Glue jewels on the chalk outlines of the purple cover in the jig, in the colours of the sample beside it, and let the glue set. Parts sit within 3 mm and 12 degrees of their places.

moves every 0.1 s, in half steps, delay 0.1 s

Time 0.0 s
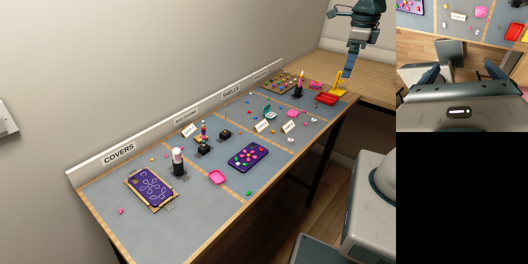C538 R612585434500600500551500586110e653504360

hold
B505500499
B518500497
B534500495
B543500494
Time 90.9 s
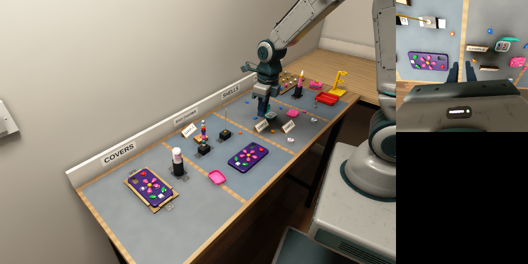C538 R557629444500600500561501579017e589508391

R607518578501516498500
R607518578501514498500
R607518578500514500500e505516551
R609518579500514500500e507520558
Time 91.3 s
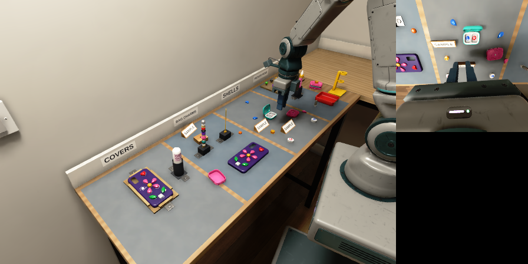C538 R580633460499600500569501572017e591510401

R607518578501514498500
R605520576501514498500
R593528566501514498500
R575536554500514500500
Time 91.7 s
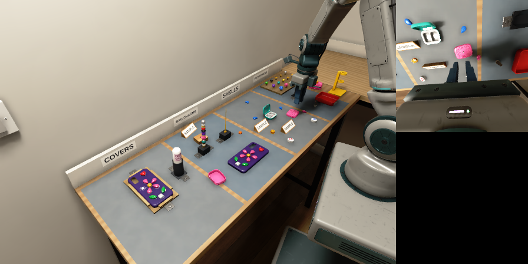C538 R601638475500600500576500565017e594515414

R547540534500512500500
R524538518501508498500
R506524505501504498500
R500510500
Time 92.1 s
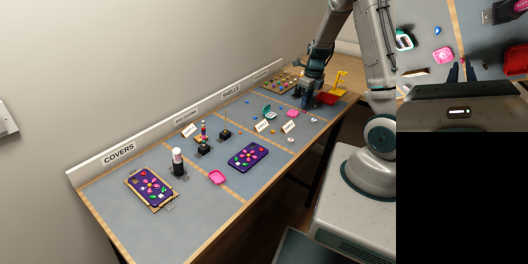C538 R607645480500600500580500560017e595520423

hold
R500500500
hold
R500502500
R500504497
R500514497
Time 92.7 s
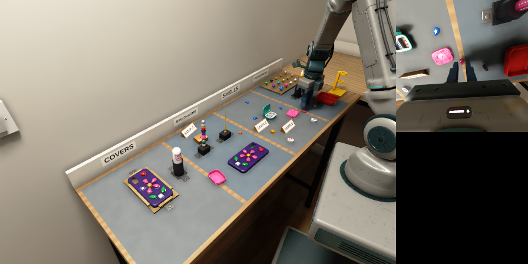C538 R608645480500600500580500560017e595520423

R498524499
R500530500
R500526500
R500518500
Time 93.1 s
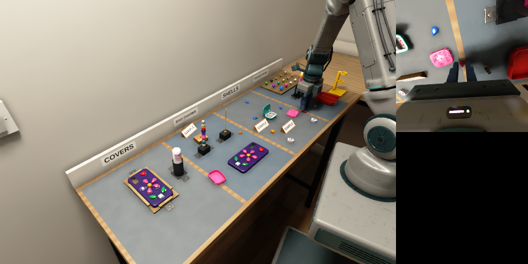C538 R607649479500600500580500560017e595522425

R500512500
hold
hold
hold
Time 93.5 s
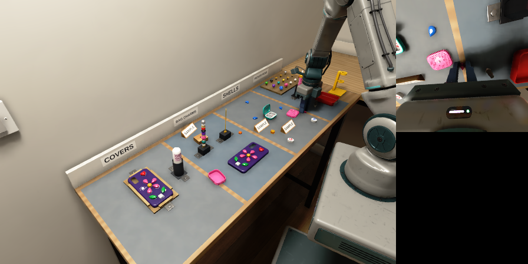C538 R607652479500600500580500560017e595523427

R500500500500500500493
hold
hold
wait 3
R500486500
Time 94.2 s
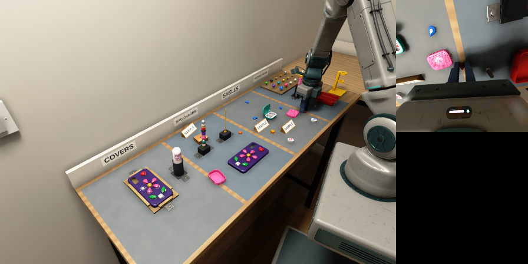C538 R607652479500600500580500560013e595523427

R498470499
R492448494500496500500
R481434485500490500500
R452436461500484500500
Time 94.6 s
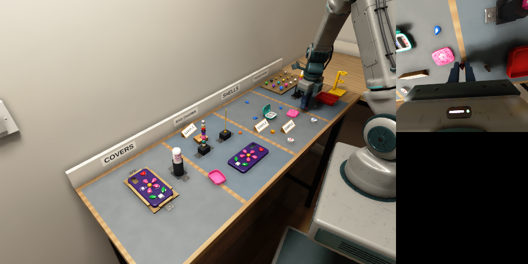C538 R606643478500600500578500562013e595518420

R421450435500478500500
R401468419500476500500
R398480416500476500500
R399486415500476500500
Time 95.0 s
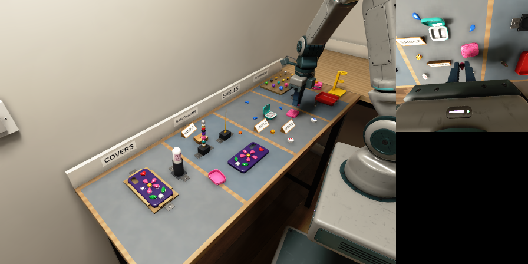C538 R588635463500600501567500574013e593511404

R398486413499476502500
R398486413499476502500
R397486415500474500500
R395486416498476499500
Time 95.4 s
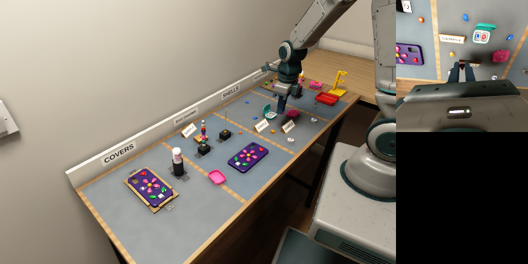C538 R567632446500600501553500585013e591507393

R394486418498476499500
R394486421499476502500
R394486421499476502500
R393486422499476502500
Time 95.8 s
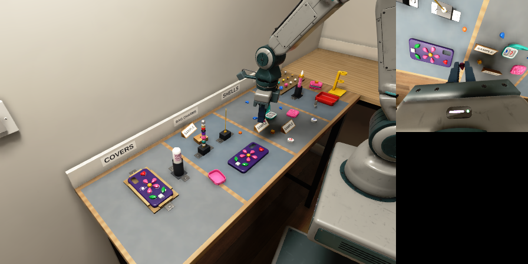C538 R545629430500600500538500593013e588507386

R390486423499476502500e462508474
R389486424499476502500
R389486427500474500500
R388486431500474500500
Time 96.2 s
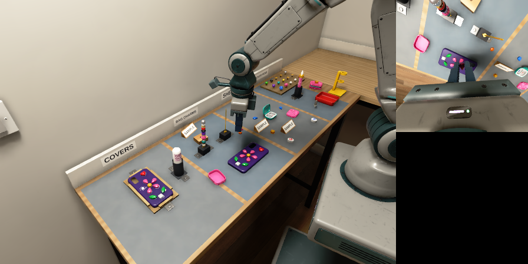C538 R522626414500600500521500598013e579509381

R387486430500476500500
R385486432499476502500
R386486434499476502500
R386486437499476502500
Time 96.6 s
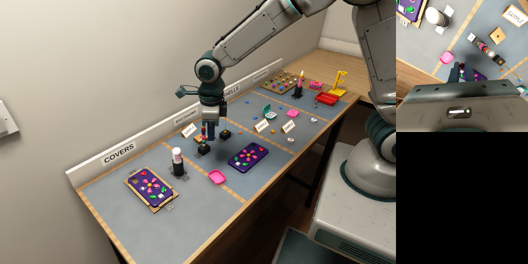C538 R498623401500600500504500600013e567515379

R384488436500476500500
R383488437500476500500
R383490437499476502500
R385500439500476503500
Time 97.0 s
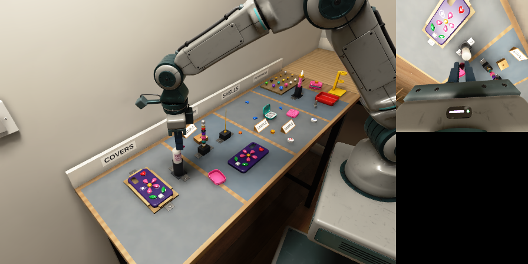C538 R474621388501600500486500599013e553525376

R387516438500476503500
R400550446500476500500
R416578457500476500500
R446592474499476502500
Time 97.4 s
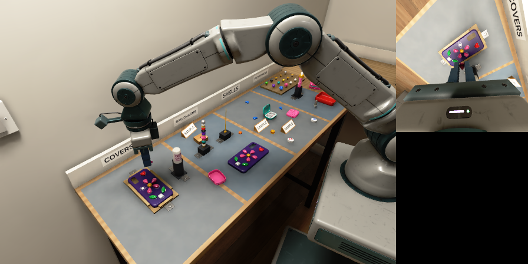C538 R454630377501600500470500595013e536543373

R472586487500476503500
R490566497500480503500
R497546500500486503500
R500522500499492502500
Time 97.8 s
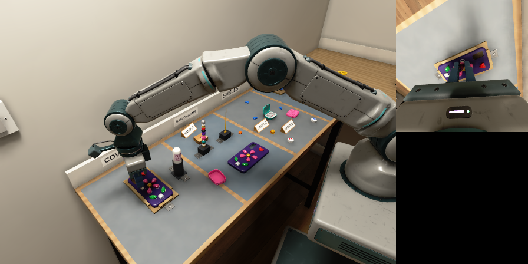C538 R450644375500600500456500590013e531552373

R502508501
hold
hold
R500506500
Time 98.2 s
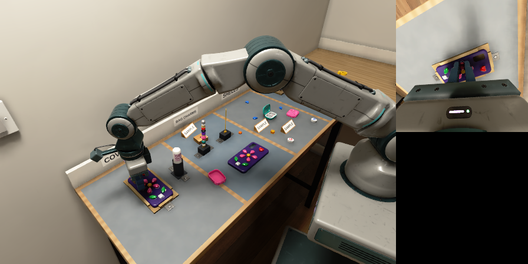C538 R450645375500600500455500589013e531552373

R502514501
R502520501
R502516501
R500510500
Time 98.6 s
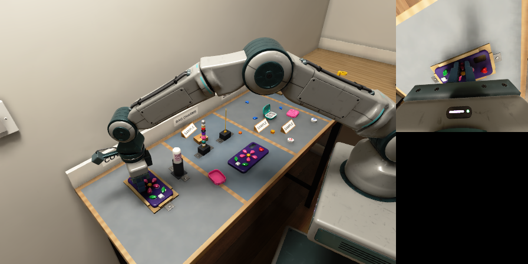C538 R450648375500600500455500589013e530554373

R500504500500500500510
R500504500500500500504
hold
hold
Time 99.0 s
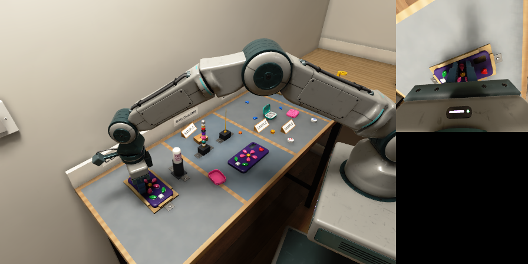C538 R450649375500600500455500589017e530554373

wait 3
R500488500
R500472500
R503450500
R508436499
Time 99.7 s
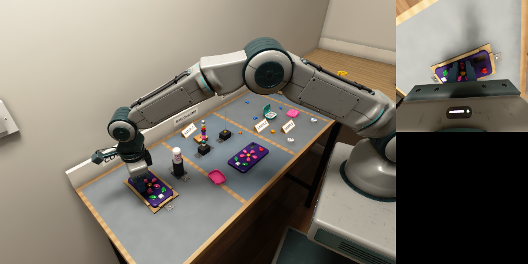C538 R450645375500600500455500589017e531551373

R526420500
R543410502500500500540
R554408500500500500540
R554416498501500498540e554430490
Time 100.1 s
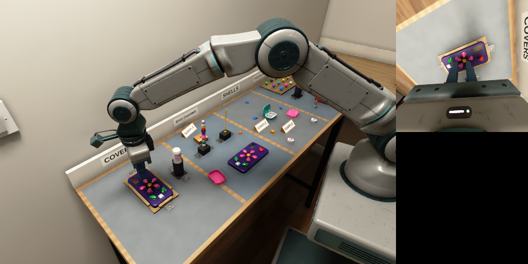C538 R456629375499600500455500589047e540538373

R545432498501500498540e547446490
R535448498500500500539
R522472502
hold
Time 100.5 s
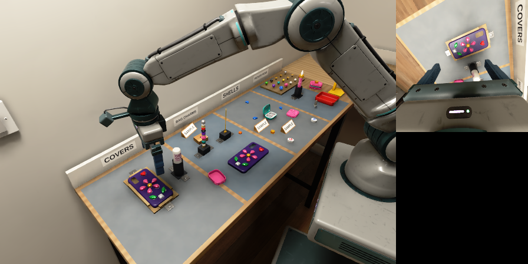C538 R465616374499600500455500589110e549528372

R500502500500500497500
hold
hold
hold
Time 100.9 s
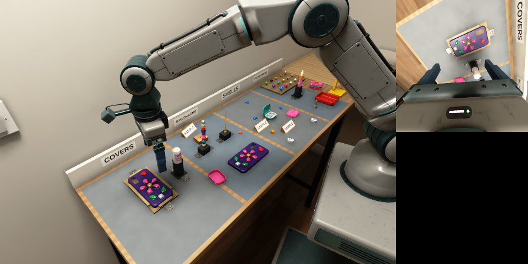C538 R465615374500600500455500589110e548529372

hold
hold
hold
hold
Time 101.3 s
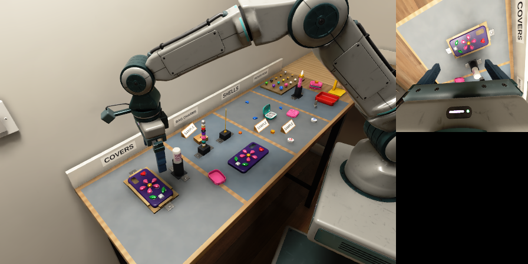C538 R465615374500600500455500589110e548529372

hold
hold
hold
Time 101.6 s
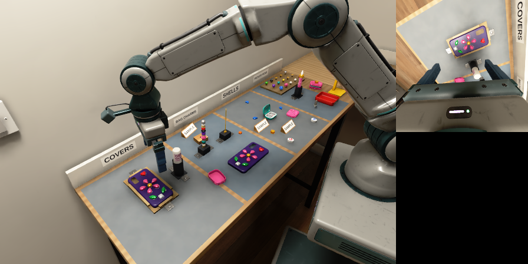C538 R465615374500600500455500589110e548529372

hold
hold
hold
hold
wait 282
done
